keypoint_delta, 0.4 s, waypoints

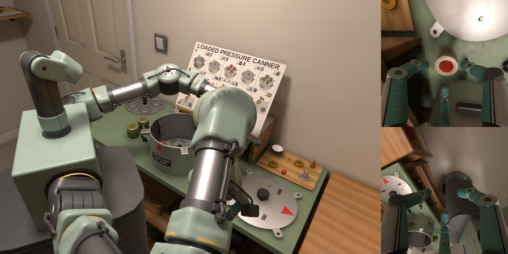R 57 444 330, 0 100 0, -100 0 -3, 59, tips 0 -38 146, 32 19 146, -32 19 146. L 194 681 805, 2 99 14, -12 14 -98, 69, tips 0 43 147, 37 -21 146, -37 -21 146. Base. Camera 771, 2 57 82, 100 -4 0

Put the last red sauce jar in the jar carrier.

R500500500504500499495500499t500500500i500500500m500500500 L500509500501499504499500495t500497500i498501500m502501500 B500500500
